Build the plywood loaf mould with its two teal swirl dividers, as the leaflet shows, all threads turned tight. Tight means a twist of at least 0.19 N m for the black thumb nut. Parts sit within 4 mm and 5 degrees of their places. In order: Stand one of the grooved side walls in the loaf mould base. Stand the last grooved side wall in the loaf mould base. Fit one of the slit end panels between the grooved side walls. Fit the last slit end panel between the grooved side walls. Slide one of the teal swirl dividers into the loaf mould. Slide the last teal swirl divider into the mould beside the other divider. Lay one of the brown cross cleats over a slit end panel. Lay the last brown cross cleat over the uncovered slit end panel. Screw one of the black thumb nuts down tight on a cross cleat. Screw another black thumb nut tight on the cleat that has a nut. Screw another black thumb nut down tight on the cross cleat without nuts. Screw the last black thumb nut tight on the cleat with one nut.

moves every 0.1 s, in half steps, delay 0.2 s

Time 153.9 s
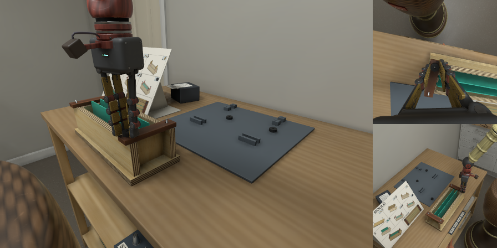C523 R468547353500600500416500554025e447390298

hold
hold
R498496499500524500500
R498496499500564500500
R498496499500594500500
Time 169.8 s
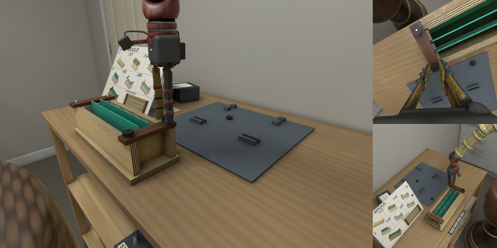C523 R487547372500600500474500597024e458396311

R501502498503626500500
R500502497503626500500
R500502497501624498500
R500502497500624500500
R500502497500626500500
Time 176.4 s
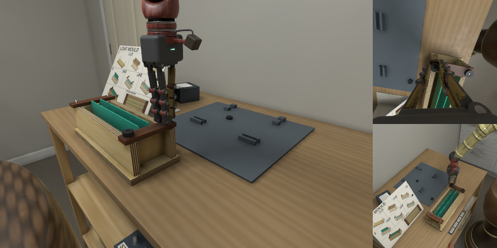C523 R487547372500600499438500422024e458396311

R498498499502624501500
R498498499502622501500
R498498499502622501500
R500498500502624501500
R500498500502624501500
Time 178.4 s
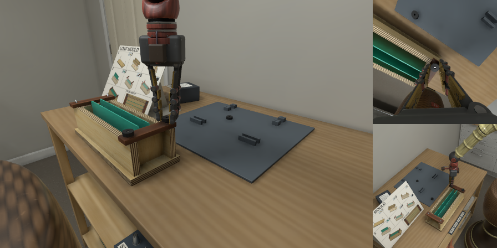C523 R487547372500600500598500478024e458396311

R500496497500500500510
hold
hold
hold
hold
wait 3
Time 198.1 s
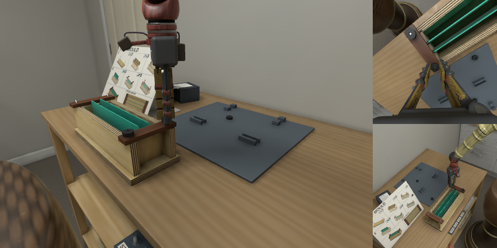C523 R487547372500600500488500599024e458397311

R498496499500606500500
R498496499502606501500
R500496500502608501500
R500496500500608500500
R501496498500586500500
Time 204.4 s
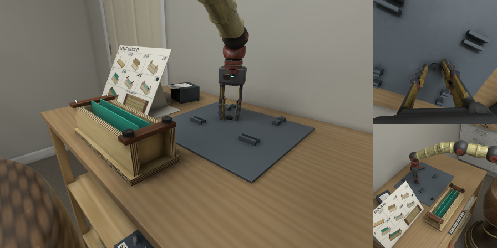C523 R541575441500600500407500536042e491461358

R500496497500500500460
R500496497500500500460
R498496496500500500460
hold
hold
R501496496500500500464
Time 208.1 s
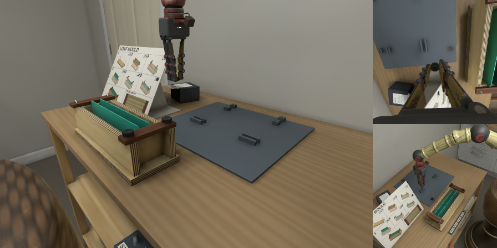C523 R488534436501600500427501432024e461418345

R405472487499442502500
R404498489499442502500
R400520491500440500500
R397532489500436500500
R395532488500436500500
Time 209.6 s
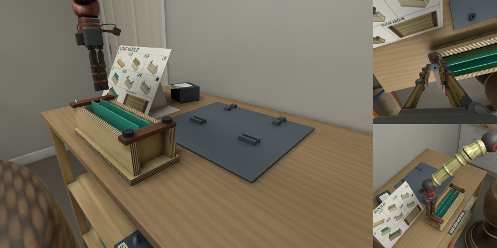C523 R425541431500600500551500414024e431413343

hold
hold
R509502504500498500500
R521506513500494500500
R522506514
R516504509503496500500
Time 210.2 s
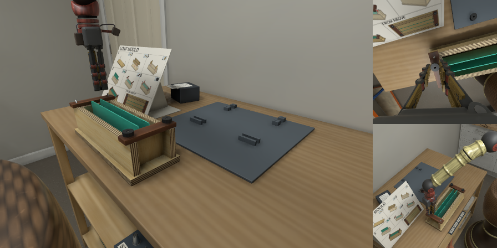C523 R425541432500600500553500415024e431413343

R506502502
R501504496501496498500
R500504497500484500500
R500506497500468500500
R501504496500444500500
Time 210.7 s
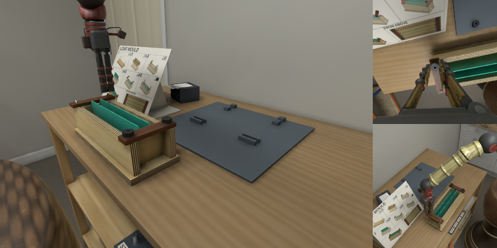C523 R428544434500600500556500417024e432415345

R501502496500424500500
R501500496500410500500
R501500496500408500500
R501498496500438500500
hold
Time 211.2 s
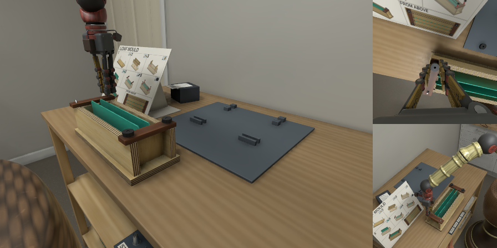C523 R428546434500600500591500459024e432416346

R500496497
hold
hold
R500500497
R500502497500506500500
R500502497500548500500
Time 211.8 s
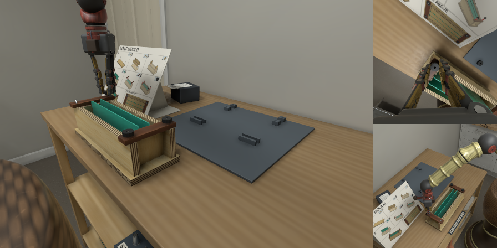C523 R428546434500600500599500485024e432416346

R498498496500596500500
R500498497500620500500
R500498497500622500500
R500498497500622500500
R500498497500624500500
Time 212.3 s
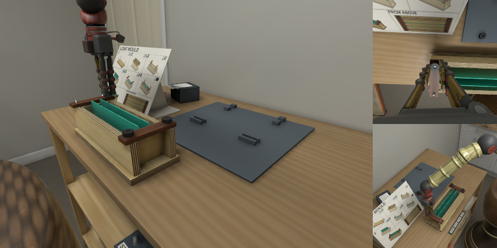C523 R428547434500600500567500426024e432417347

R500498497500624500500
R500498497500624500500
R500498497502624501500
R500498497502624501500
R501498498500624500500
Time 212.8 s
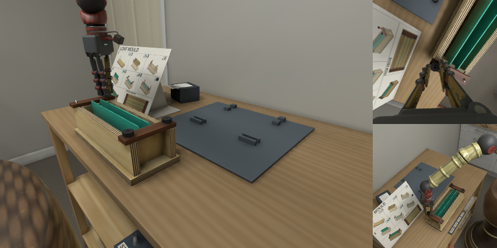C523 R428547435500600500462500407024e432417347

R501498498500622500500
R501498498502622501500
R501498496502624501500
R501498496502624501500
R501498496500624500500
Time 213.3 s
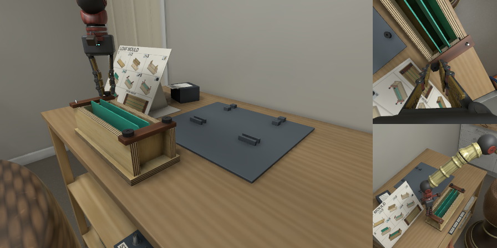C523 R429547435500600500400500494024e432417347

R501498496500624500500
R501498496502624501500
R501498496502624501500
R501498496502624501500
R501498496502624501500
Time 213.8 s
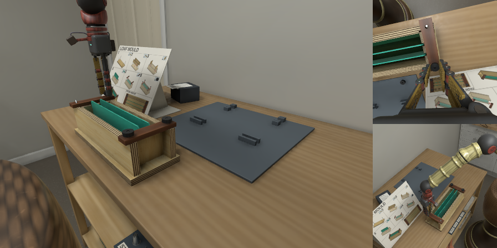C523 R429547435500600500452500588024e432417347

R499498494502624501500
R499498494502622501500
R498498496500622500500
R498498496500624500500
R498498496502616501500
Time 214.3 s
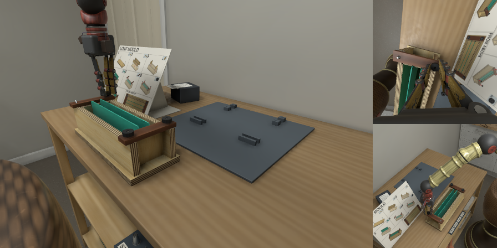C523 R429547434500600500558500582024e432417347

R500498497502574501500
R500498497500528500500
hold
hold
R500498497500500500510
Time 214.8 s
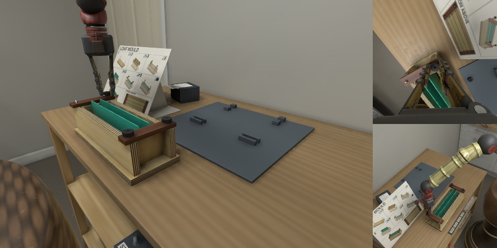C523 R428547434500600500596500528024e432417347

hold
hold
hold
hold
R501494496
R501494496500490500500
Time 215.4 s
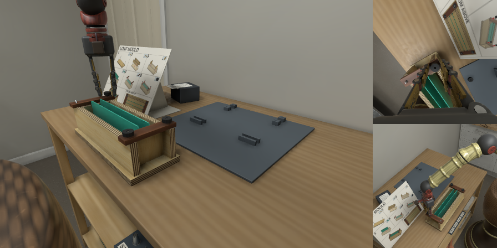C523 R428548434500600500596500528034e432417347

R500496497500450500500
R500496497500406500500
R500496497500382500500
R500494497500376500500
R500496497500376500500
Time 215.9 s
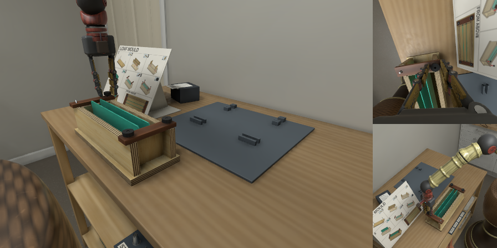C523 R428547434500600500574500567034e432417347

R500496497500378500500
R500496497500378500500
R500496497500376500500
R501496496500376500500
R501496496500376500500
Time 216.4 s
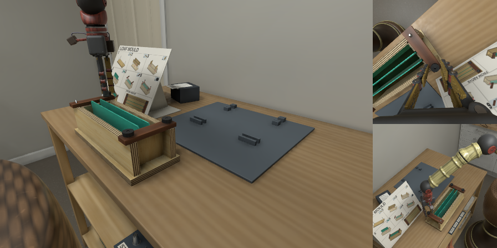C523 R428547434500600500471500596034e432417347

R500496497500378500500
R500496497500378500500
R500496497500376500500
R500496497501376498500
R500494497501378498500
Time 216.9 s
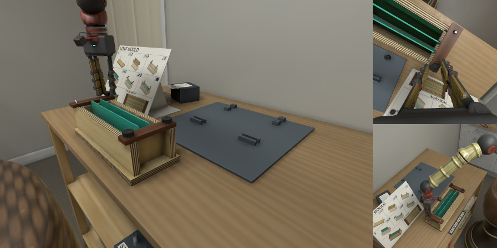C523 R428547434500600500401500515034e432417347

R500494497500378500500
R500496497500376500500
R500498497500376500500
R500496497500378500500
R500496497500378500500
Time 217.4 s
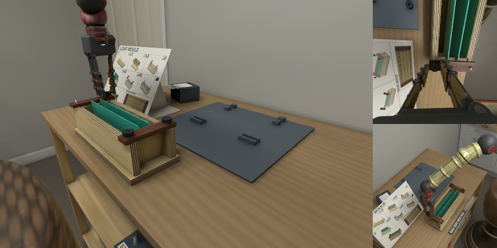C523 R428547434500600500444500417034e432417347

R501496496501376498500
R501496496501376498500
R500494497500378500500
R500496497500378500500
R500496497500376500500
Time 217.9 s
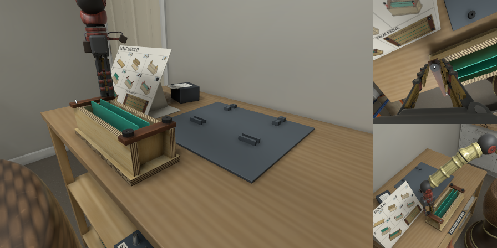C523 R428547434500600500550500413034e432417347

R500496497500384500500
R500494497500426500500
hold
hold
hold
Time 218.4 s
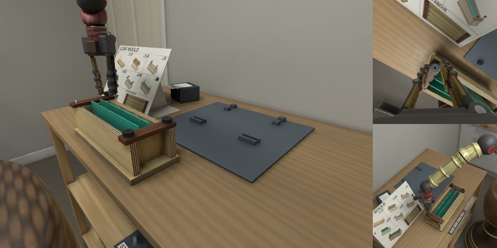C523 R428547435500600500599500484034e432417347

R500498497500500500466
hold
R500496497
hold
hold
hold
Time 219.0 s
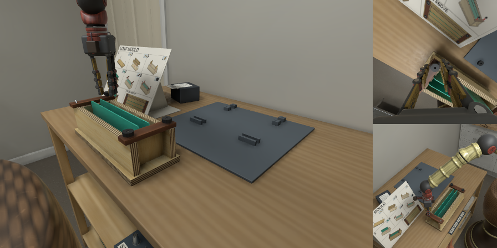C523 R428547435500600499599500484034e432417347

hold
hold
hold
hold
R500496497502528501500
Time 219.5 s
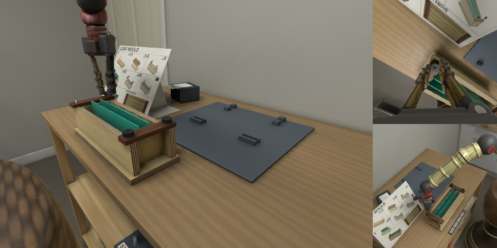C523 R428547435500600499599500484024e432417347

R500496497502574501500
R500496497500610500500
R500496497500622500500
R500496497500624500500
R501496496500624500500
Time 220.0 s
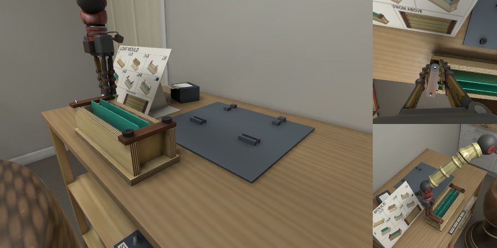C523 R428547435500600500574500433024e432417347

R501496496502622501500
R501496496502622501500
R499496494500624500500
R498496496500624500500
R498496496500624500500
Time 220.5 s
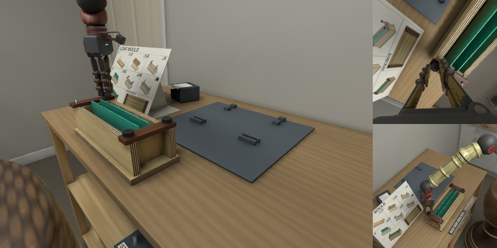C523 R429547435500600500472500404024e432417347

R498496496502624501500
R498496496502624501500
R498496496500624500500
R498496496500624500500
R498496496502622501500
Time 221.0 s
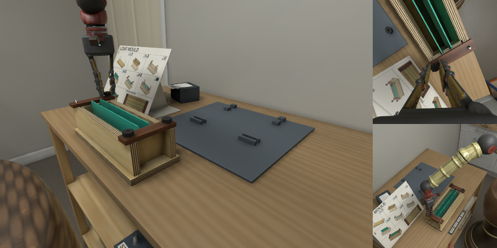C523 R429547435500600500401500484024e432417347

R498496496502622501500
R498496496502624501500
R498496496500624503500
R498496496502624501500
R500496497502624501500
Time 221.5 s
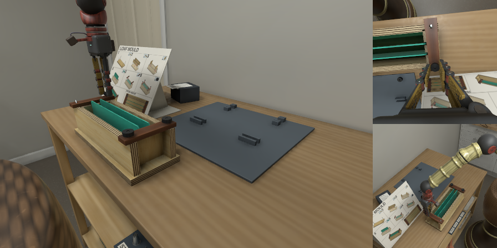C523 R429547434501600500443501582024e432417347

R500496497502624501500
R500496497502622501500
R500496497502622501500
R500496497502624501500
R500496497502624501500
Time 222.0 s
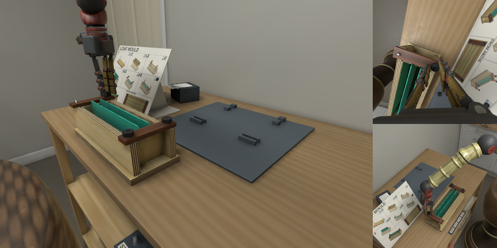C523 R428547434500600499549500587024e432417347

R500496497500596500500
R500496497500550500500
hold
hold
hold
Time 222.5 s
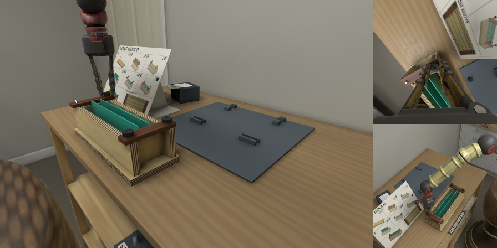C523 R428547434500600500596500527024e432417347

R500496497500500500510
hold
hold
hold
hold
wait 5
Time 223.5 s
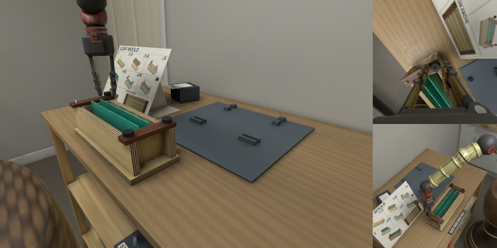C523 R428547435500600500596500527034e432417347

R501496496500472500500
R500496497500424500500
R500496497501390498500
R500496497501378498500
R501496496500376500500
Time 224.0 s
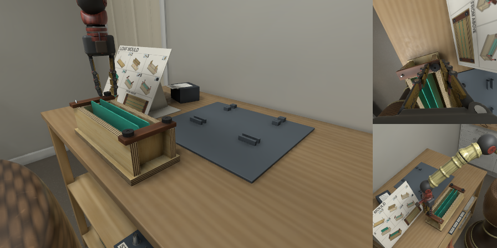C523 R428547435500600500581500558034e432417347

R501496496500376500500
R500496497500378500500
R500496497500378500500
R500496497500376500500
R500496497500376500500
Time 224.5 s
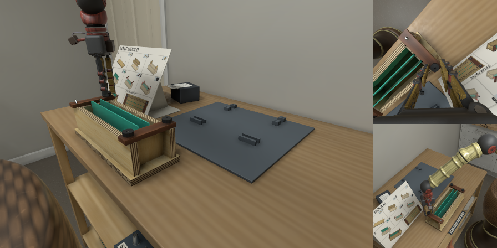C523 R428547434500600500483500599034e432417347

R500496497500376500500
R500496497500378500500
R501496496501378498500
R501496496501376498500
R500496497500376500500
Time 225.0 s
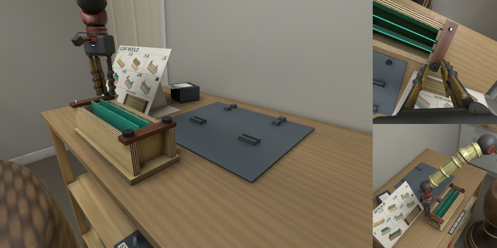C523 R428547435500600500404500527034e432417347

R500496497500376500500
R500496497501376498500
R500496497501378498500
R500496497500378500500
R500496497500376500500
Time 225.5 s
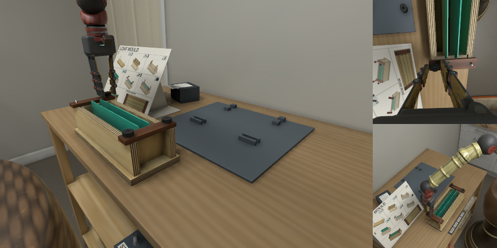C523 R428547435500600500434500425034e432417347

R501496496501376498500
R501496496501376498500
R498496496500376500500
R500496497500378500500
R500496497501378498500
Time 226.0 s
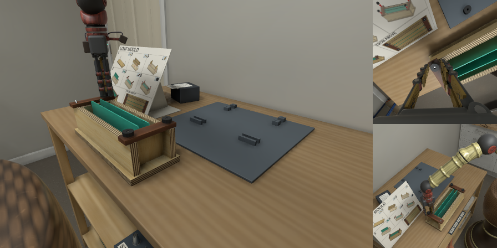C523 R428547434500600500540500408034e432417347

R500496497501376498500
R500496497500402500500
R501496496500452500500
R501496496500488500500
hold
